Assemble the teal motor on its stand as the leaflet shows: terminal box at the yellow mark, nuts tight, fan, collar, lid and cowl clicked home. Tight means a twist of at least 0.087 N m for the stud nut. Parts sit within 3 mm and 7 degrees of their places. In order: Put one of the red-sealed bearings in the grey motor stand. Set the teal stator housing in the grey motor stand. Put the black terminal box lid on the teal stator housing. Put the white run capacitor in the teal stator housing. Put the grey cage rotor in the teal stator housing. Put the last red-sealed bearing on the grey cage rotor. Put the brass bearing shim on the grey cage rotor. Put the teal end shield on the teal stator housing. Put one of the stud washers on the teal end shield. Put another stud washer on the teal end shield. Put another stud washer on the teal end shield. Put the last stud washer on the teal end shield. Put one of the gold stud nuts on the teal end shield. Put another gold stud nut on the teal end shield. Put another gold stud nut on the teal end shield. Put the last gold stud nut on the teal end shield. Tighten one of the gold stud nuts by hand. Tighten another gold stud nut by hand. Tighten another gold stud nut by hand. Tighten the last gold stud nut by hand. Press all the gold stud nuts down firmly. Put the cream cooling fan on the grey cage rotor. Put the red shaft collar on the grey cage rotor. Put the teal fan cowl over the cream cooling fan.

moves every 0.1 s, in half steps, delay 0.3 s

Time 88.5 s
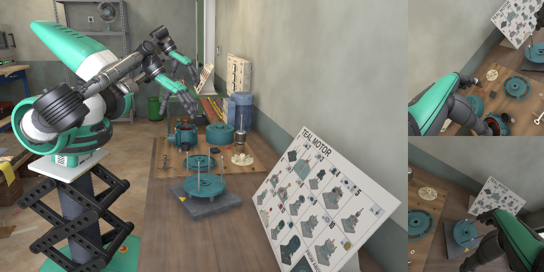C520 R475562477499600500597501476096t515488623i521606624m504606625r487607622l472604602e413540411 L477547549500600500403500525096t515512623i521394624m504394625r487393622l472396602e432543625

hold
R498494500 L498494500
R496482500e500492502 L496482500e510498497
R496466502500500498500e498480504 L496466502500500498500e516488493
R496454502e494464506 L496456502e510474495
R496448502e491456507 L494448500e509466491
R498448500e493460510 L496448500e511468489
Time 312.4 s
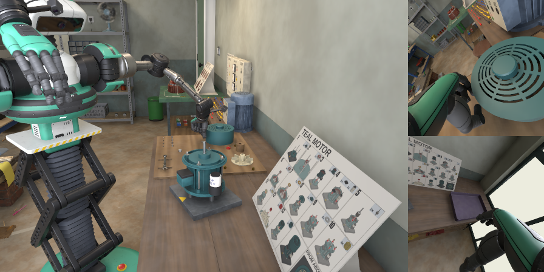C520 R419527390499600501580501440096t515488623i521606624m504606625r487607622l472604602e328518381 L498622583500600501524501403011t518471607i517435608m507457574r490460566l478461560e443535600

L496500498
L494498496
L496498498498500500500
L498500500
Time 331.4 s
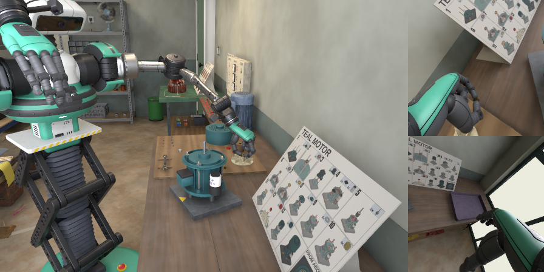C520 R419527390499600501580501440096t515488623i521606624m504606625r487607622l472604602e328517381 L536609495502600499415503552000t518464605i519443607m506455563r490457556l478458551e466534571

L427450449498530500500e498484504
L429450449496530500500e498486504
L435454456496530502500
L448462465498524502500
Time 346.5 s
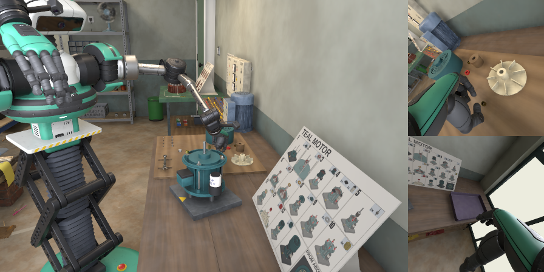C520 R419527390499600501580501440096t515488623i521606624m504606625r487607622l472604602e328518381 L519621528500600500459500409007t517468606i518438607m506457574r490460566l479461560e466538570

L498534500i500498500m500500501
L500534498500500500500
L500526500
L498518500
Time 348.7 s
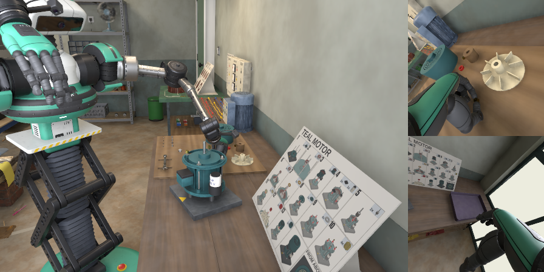C520 R419527390499600501580501440096t515488623i521606624m504606625r487607622l472604602e328518381 L519630528500600501459501409000t517465606i519444607m506457573r490460565l479461559e467542567

Lm500500497l500500498
Lm500500497r500500497l500500498
hold
Lm500500497r500499497l500499498
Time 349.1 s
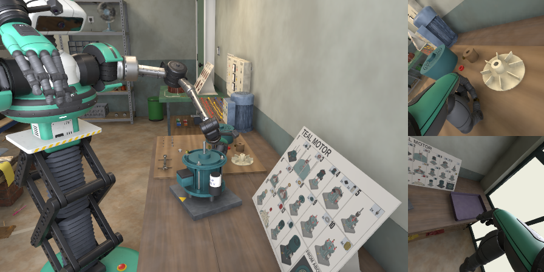C520 R419527390499600500580501440096t515488623i521606624m504606625r487607622l472604602e328518381 L519630528501600501459501409000t518465606i519444607m507457569r490460561l479460555e467542567

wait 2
Li501506498m500499498r500499498l500499498
L500500500
L500494500
L500488500t501494498m500499499r500498499
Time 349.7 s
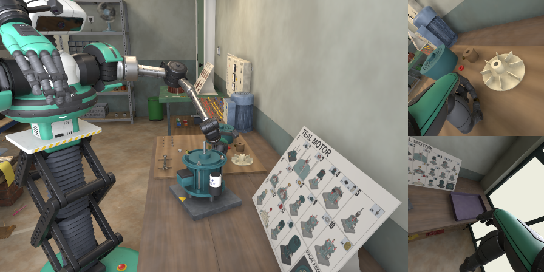C520 R419527390499600500580501440096t515488623i521606624m504606625r487607622l472604602e328518381 L519630528501600501459501409000t518465606i519444607m507457565r490459558l478460552e467542567

L502476500
L500466500
L498462500
L500464500
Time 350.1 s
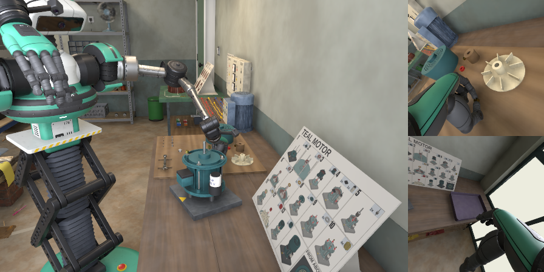C520 R419527390499600501580501440096t515488623i521606624m504606625r487607622l472604602e328518381 L519629528500600501459501409000t518465606i519444608m507455563r490458556l478459551e467541567

L500476498
L500492500
hold
hold
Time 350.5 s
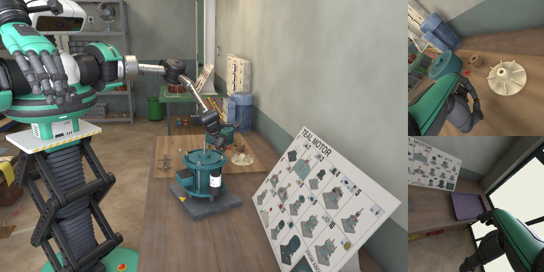C520 R419527390499600500580501440096t515488623i521606624m504606625r487607622l472604602e328518381 L519621528501600500459500409000t518465606i519444608m507455563r490457556l478459551e466539570

hold
hold
L489492489500508500500
L478484476500516500500
L464476462502522500500e500486504
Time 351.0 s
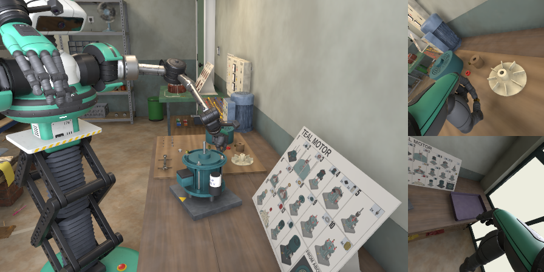C520 R419527390499600501580501440096t515488623i521606624m504606625r487607622l472604602e328518381 L519621528500600500459500409000t518465606i519444608m507455563r490457556l478459551e466539570

L455470451502530500500e502484498
L450466445502534500500
L448464442500536500500
L446466442500536500500
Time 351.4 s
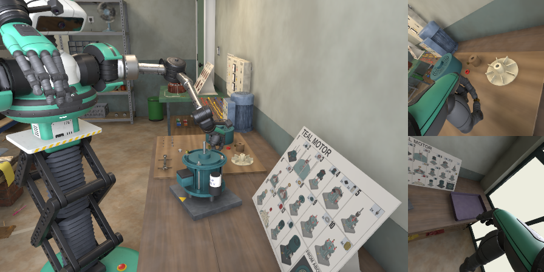C520 R419527390499600500580501440096t515488623i521606624m504606625r487607622l472604602e328518381 L513617522501600501447501415000t518465606i519444608m507455563r490457556l478459551e466537571

L446466442502536500500
L446466442502536500500
L448464440500534500500
L448464442500534500500e509484479
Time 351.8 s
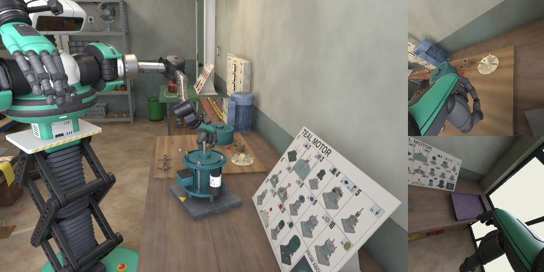C520 R419527390499600500580501440096t515488623i521606624m504606625r487607622l472604602e328517381 L502609509501600502426502433000t518465606i519444608m507455563r490457556l478459551e466535571

L446466442502536500500
L446466442502536500500
L448466442500536500500
L450466443500536500500
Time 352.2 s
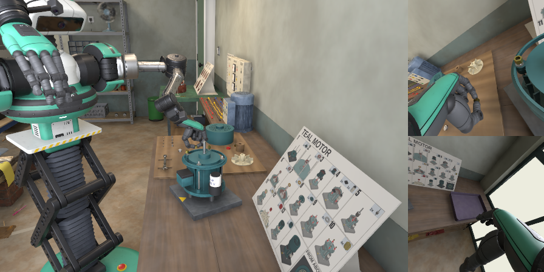C520 R419527390499600501580501440096t515488623i521606624m504606625r487607622l472604602e328518381 L490601496503600502411503455000t518465606i519444608m507455563r490457556l478459551e468533567

L454464443500536500500
L466464444500536500500e506480468
L478466444500536498500e506478474
L492466443500536498500e504482476
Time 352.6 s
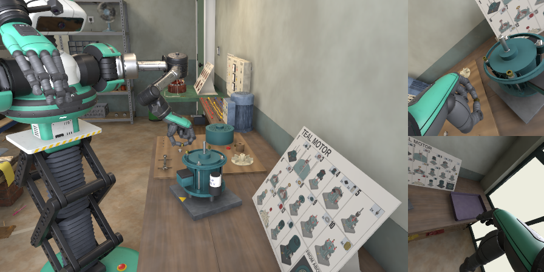C520 R419527390499600500580501440096t515488623i521606624m504606625r487607622l472604602e328518381 L479594484504600503402504481000t518465606i519444608m507455563r490457556l478459551e470531560

L504466444500536500500e501486480
L520464445500536500500e501484492
L532466446500536498500e500484496
L546464445498536498500
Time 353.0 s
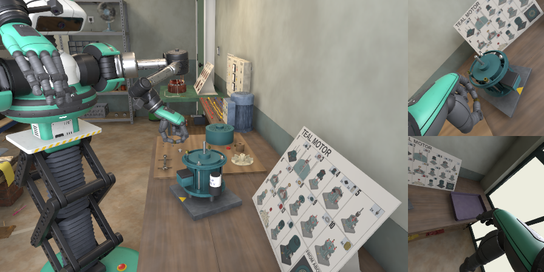C520 R419527390499600501580501440096t515488623i521606624m504606625r487607622l472604602e328518381 L475586471506600502401505509000t518465606i519444608m507455563r490457556l478459551e471527554

L554468445498534500500
L556474446498534498500
L556488448498536498500
L551520453498532498500
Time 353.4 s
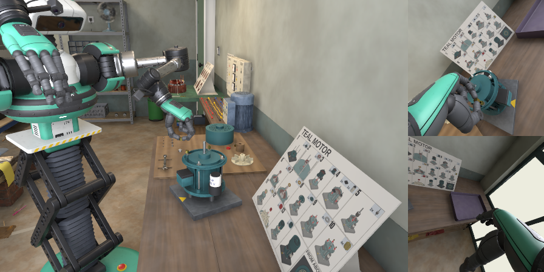C520 R419527390499600500580501440096t515488623i521606624m504606625r487607622l472604602e328517381 L483579459506600501407506535000t518465606i519444608m507455563r490457556l478459551e471524552

L543548461498526498500e503516480
L526556478498516500500
L511548493
L502530500
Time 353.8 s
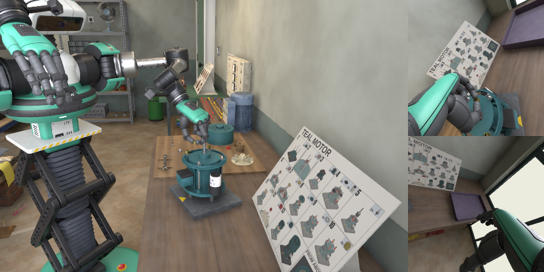C520 R419527390499600500580501440096t515488623i521606624m504606625r487607622l472604602e328517381 L494580448507600500418506557000t518465606i519444608m507455563r490457556l478459551e472525548

hold
hold
hold
hold
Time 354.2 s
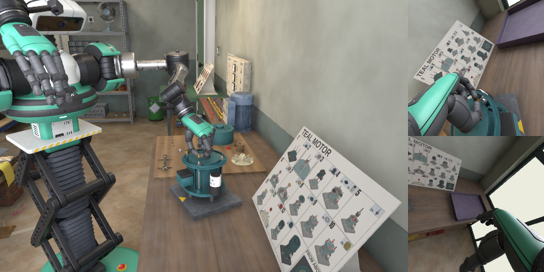C520 R419527390499600500580501440096t515488623i521606624m504606625r487607622l472604602e328517381 L497588445507600499421507561000t518465606i519444608m507455563r490457556l478459551e472528546

hold
L500500494500500498500
L501502488
L499510492
L498516496
L500520500
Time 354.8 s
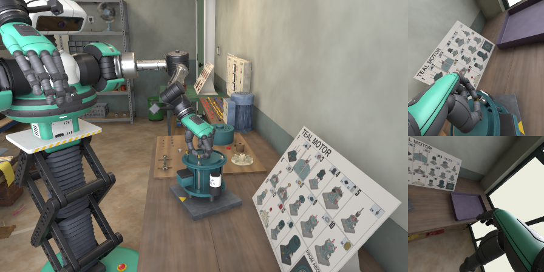C520 R419527390499600500580501440096t515488623i521606624m504606625r487607622l472604602e328517381 L497588445508600499421507561000t518465606i519444608m507455563r490457556l478459551e472528546

L500518500498500500500
L500510500
hold
hold
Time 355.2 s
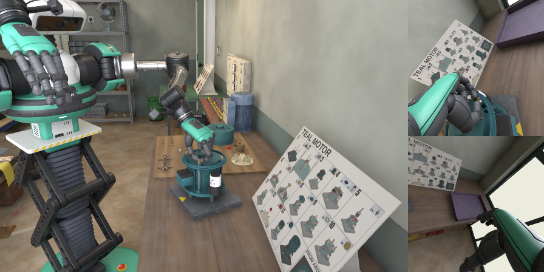C520 R419527390499600501580501440096t515488623i521606624m504606625r487607622l472604602e328517381 L497592444508600499421507561000t518465606i519444608m507455563r490457556l478459551e472529544

Lt500496498i501504497
Lt500499499i500502499
Lt500501500i500499500
L500502500t500501500
Lt500502500i500498500
Lt500503500i500497500
Lt500504501i499496500
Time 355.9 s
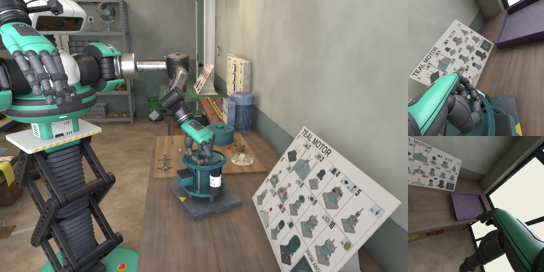C520 R419527390499600501580501440096t515488623i521606624m504606625r487607622l472604602e328517381 L497592444508600498421508561002t518466606i519444607m507455563r490457556l478459551e472530544

Lt500503500m500500501
L500496500t500500501i499497500m500501505r500501502l501502503
L500480500t500499500m500502507r500502506l501502505
L500460502m500502508r500502504l500501504
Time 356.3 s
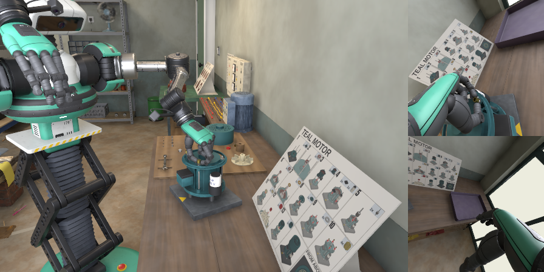C520 R419527390499600501580501440096t515488623i521606624m504606625r487607622l472604602e328517381 L497593444508600498421508561007t518469606i518440608m507455563r490457556l478459551e472530544

L500434500i500499500m500500506r500502506l500500503e498468504
L502418504m500500504r500501505l500499503
L510424529500498500500
L518450559502494502500m500500502l500500502
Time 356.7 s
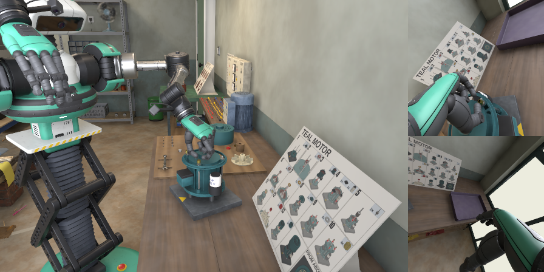C520 R419527390499600501580501440096t515488623i521606624m504606625r487607622l472604602e328517381 L497587444508600498421508561007t518469606i518438608m507457571r490459560l478461555e472529545

L527482580502490502500r500500501
L532516592502488502500l500500501
L534534594500488502500l500500501
L532538592500490502500
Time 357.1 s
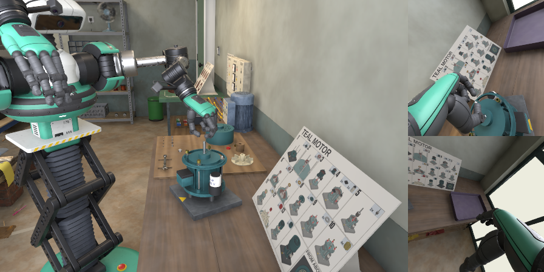C520 R419527390499600501580501440096t515488623i521606624m504606625r487607622l472604602e327517381 L500573452508600498419508558007t518469606i518437608m507457574r490460565l478460558e471523552

L532540592502490502500l501501501
L532540592500490502500
L532540592500488502500
L530540592500488502500
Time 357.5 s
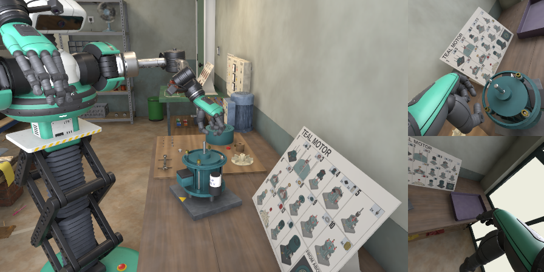C520 R419527390499600501580501440096t515488623i521606624m504606625r487607622l472604602e327517381 L507580473507600499414506551007t518469606i518437608m507457574r490460565l478460559e467527569

L532540592500490502500
L532540592500490502500
L532538592502488502500
L532540592502488502500
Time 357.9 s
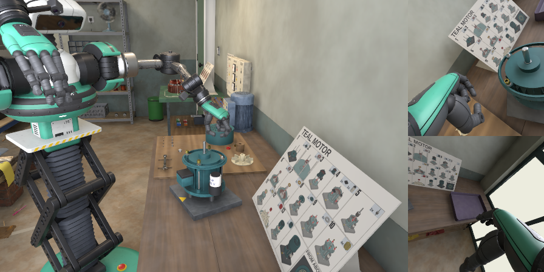C520 R419527390499600501580501440096t515488623i521606624m504606625r487607622l472604602e327517381 L514589494506600499410505544007t518469606i518437608m507457574r490460566l479461559e459531583

L532540590500488502500
L532540592500488502500
L532540592500490502500e472508524
L532540592500490502500e475508520
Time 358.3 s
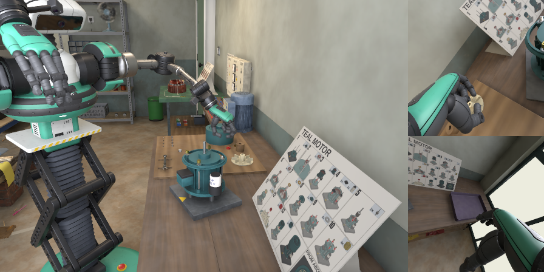C520 R419527390499600501580501440096t515488623i521606624m504606625r487607622l472604602e327517381 L521598514504600500407503536007t518469606i518437608m507457574r490460566l479461559e452532592

L532540592500488502500e479506515
L534536592500488500500e483502511
L532540592500488500500e490502505
L532540592500488500500e492504501
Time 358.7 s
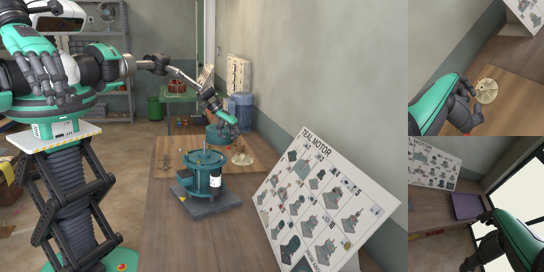C520 R419527390499600501580501440096t515488623i521606624m504606625r487607622l472604602e328518381 L528607534502600500404502529007t518469606i518437608m507457574r490460566l479461559e446533598

L532538592500490502500
L530536586500490502500
L524528568500492500500
L517520547500494500500
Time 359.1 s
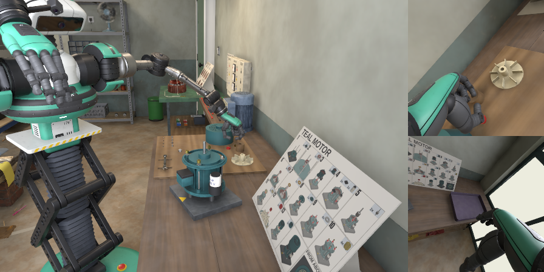C520 R419527390499600500580501440096t515488623i521606624m504606625r487607622l472604602e328518381 L535616555501600500402501520007t518469606i518437608m507457574r490460566l479461559e443534600

L508510525
hold
hold
hold
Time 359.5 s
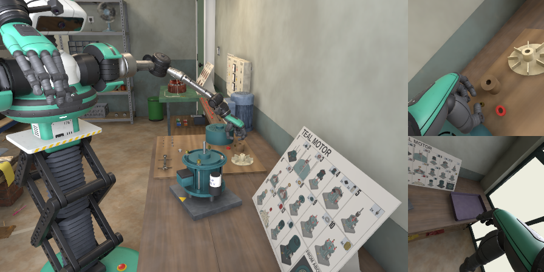C520 R419527390499600500580501440096t515488623i521606624m504606625r487607622l472604602e328518381 L539622568500600500401500515007t518469606i518437608m507457574r490460566l479461559e445534598

L500504502500494500500t500502500i500498500
L500512502500488500500
L500526500500486500500
L500538500502490500500
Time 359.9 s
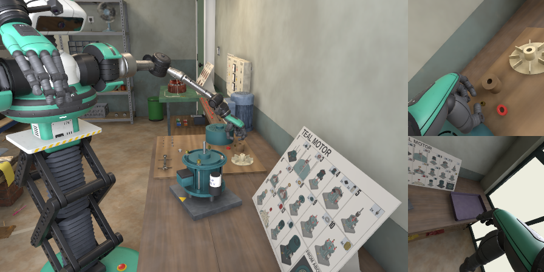C520 R419527390499600501580501440096t515488623i521606624m504606625r487607622l472604602e328518381 L539622569500600500401500514007t518469606i518437608m507457574r490460566l479461559e445534598

L500538502
L500526502
L500512502
hold
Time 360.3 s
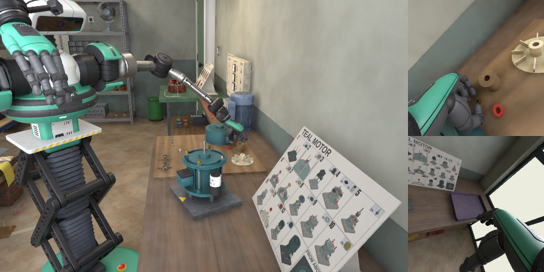C520 R419527390499600500580501440096t515488623i521606624m504606625r487607622l472604602e328518381 L539628569500600501400500506010t518471606i518435608m507457574r490460566l479461559e447535596

L500504500500498500500i499499501
hold
L500504500500500500500
Lt500498500i500501501
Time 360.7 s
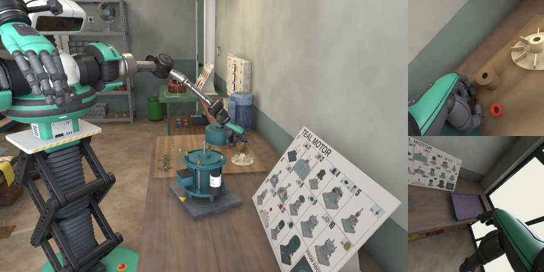C520 R419527390499600501580501440096t515488623i521606624m504606625r487607622l472604602e328518381 L540630569500600500400500506010t518471606i518436607m507457574r490460566l479461559e449536595

L500502502t500495500i500504501
hold
L500502500i500504500
Li500504500
Lt500499500i500504500
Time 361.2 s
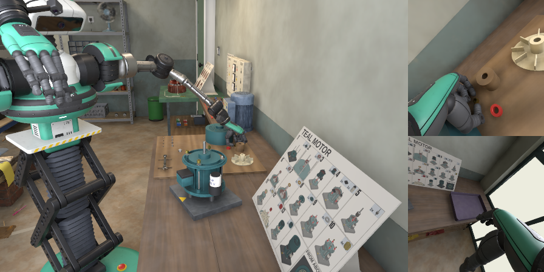C520 R419527390499600501580501440096t515488623i521606624m504606625r487607622l472604602e328518381 L540630569501600500400501505008t518469606i518436607m507457574r490460566l479461559e449536595

Lt500498500i500504501
Lt500498500i500504501
Lt500501500i500500501
Lt500499499i500502499m500500499l500500499
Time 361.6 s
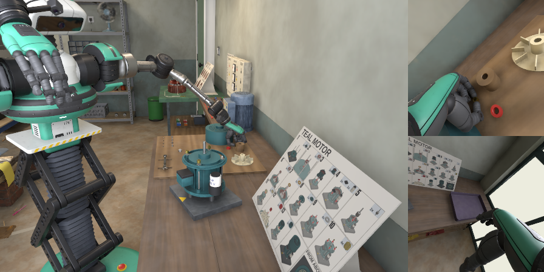C520 R419527390499600501580501440096t515488623i521606624m504606625r487607622l472604602e328518381 L540630569501600500400501505002t517466606i518441607m507457574r490460566l479461559e449536595

Lt501496497i501504497m500500497r500500497l500500497
Lt501495497
L498500502t501494498i501505498m500500497
L498494500m500500497r500500497l501499498
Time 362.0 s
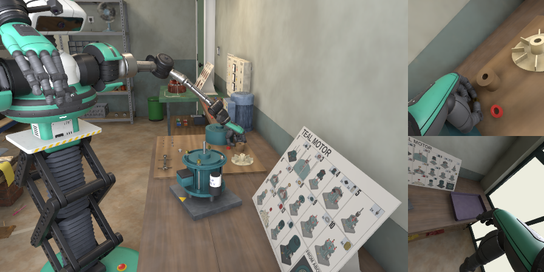C520 R419527390499600501580501440096t515488623i521606624m504606625r487607622l472604602e328518381 L540630569501600500400501505002t517466606i518442608m507457574r490460566l479461559e449536595

L500486500m500500497l501499498
L500474500i501506498m500500497r500500497l501499498
L500466500m500500497r499500497l500500498
L500462500
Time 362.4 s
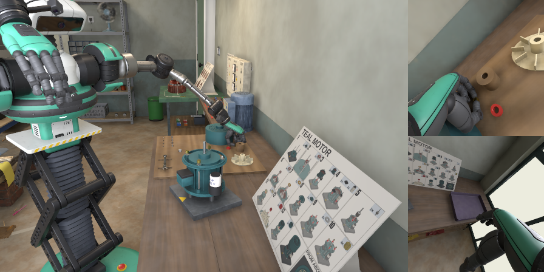C520 R419527390499600501580501440096t515488623i521606624m504606625r487607622l472604602e328518381 L540630569500600500400500505000t518464606i519443607m507457571r491460562l479461556e448536595

L500464500i501506497m500500497r500499497l500500498
L500476498
Lm500500497l500499498
hold
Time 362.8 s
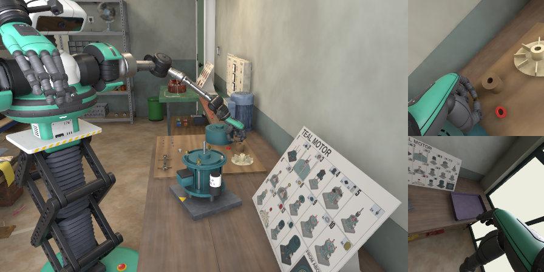C520 R419527390499600500580501440096t515488623i521606624m504606625r487607622l472604602e328518381 L540623569500600500400500505000t518464606i519443608m507456567r490460559l479460554e446535598

Lm500499498r499499499
hold
hold
L499482492500502500500m500499500r500498499l500499500
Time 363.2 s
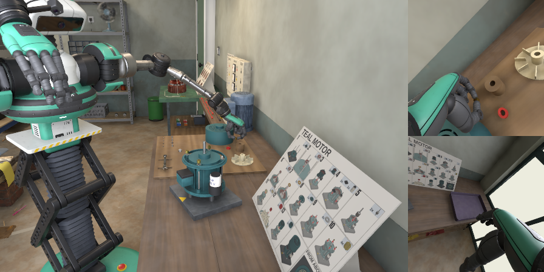C520 R419527390499600500580501440096t515488623i521606624m504606625r487607622l472604602e328518381 L540620569500600500400500505000t518464606i519443608m507456563r490459557l478459551e445534598

L495464480500506500500
L491454453500514498500
L485456429500520498500
L482462411500526500500
L480470402500528500500
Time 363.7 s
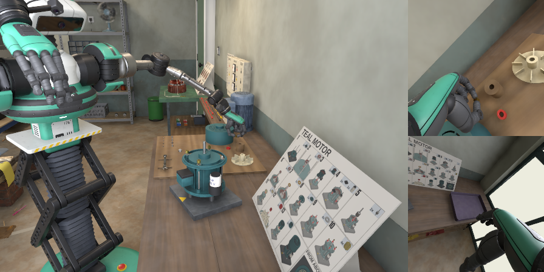C520 R419527390499600500580501440096t515488623i521606624m504606625r487607622l472604602e328518381 L539616565500600500400500509000t518464606i519443608m507455563r490457556l478458551e444534599

L479474400500528498500
L478478402500528498500
L479478400498528500500
L479478400498528500500
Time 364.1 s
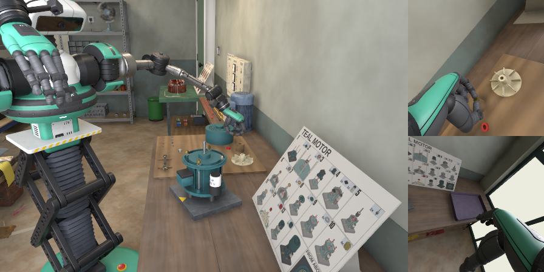C520 R419527390499600500580501440096t515488623i521606624m504606625r487607622l472604602e328518381 L535608546502600501404501528000t518464606i519443608m507455563r490457556l478458551e444533599

L481476400500528498500
L479476400500528498500
L479476400498528500500e534492466
L480478402498528500500e535488460
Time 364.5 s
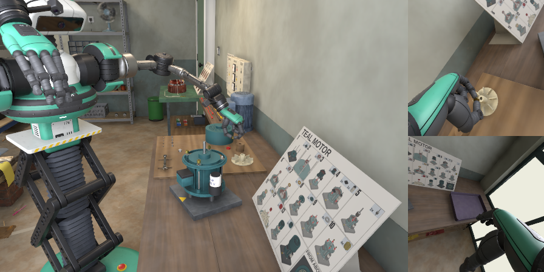C520 R419527390499600500580501440096t515488623i521606624m504606625r487607622l472604602e328518381 L531603524503600500412502548000t518464606i519443608m507455563r490457556l478458551e449533594

L482476403498528498500
L478480402498528498500
L478478402498528498500
L478476402498528498500
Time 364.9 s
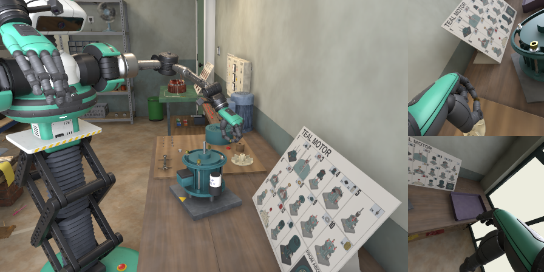C520 R419527390499600500580501440096t515488623i521606624m504606625r487607622l472604602e328518381 L526598502504600499424503565000t518464606i519443608m507455563r490457556l478458551e457532586

L480478402498528500500
L481478400498528500500e531492432
L480478404498528498500e527490432
L482478411498526498500e520492435
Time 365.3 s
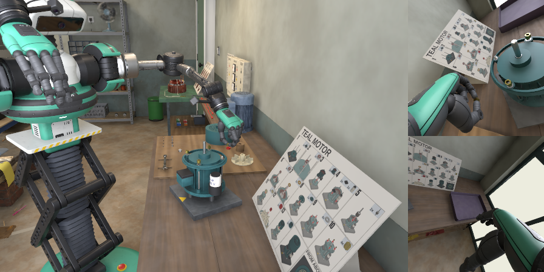C520 R419527390499600500580501440096t515488623i521606624m504606625r487607622l472604602e328518381 L522593480504600497440505580000t518464606i519443608m507455563r490457556l478458551e464531575

L485482429498520498500
L489488451498514498500
L496496476
L498498494500502500500
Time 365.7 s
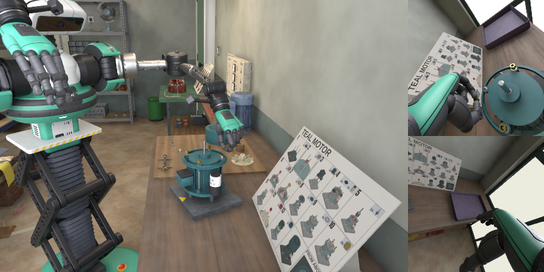C520 R419527390499600500580501440096t515488623i521606624m504606625r487607622l472604602e328518381 L518589459504600496458506590000t518464606i519443608m507455563r490457556l478458551e470529560

hold
hold
L500498500
hold
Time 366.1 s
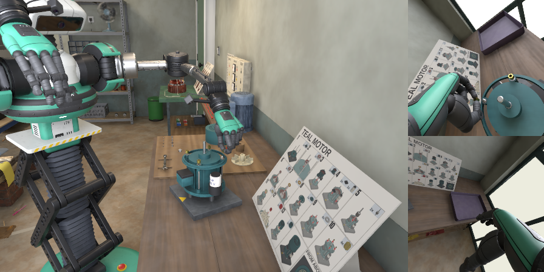C520 R419527390499600501580501440096t515488623i521606624m504606625r487607622l472604602e328517381 L517588454504600495462506592000t518464606i519443608m507455563r490457556l478458551e471529555

L498500498498500500500
L492500493i501506496
L492506493498500500500
L494512496498500500500
L496518500
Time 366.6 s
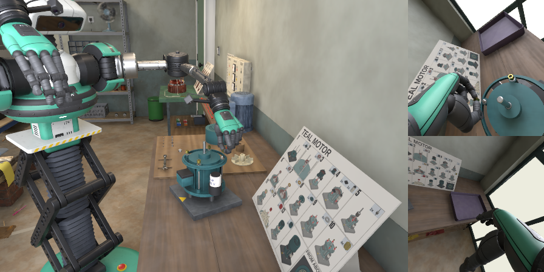C520 R419527390499600501580501440096t515488623i521606624m504606625r487607622l472604602e328517381 L516588454504600494462507592000t518464606i519443608m507455563r490457556l478458551e471529555

L500520500
L500516502
L500508500
L500502500
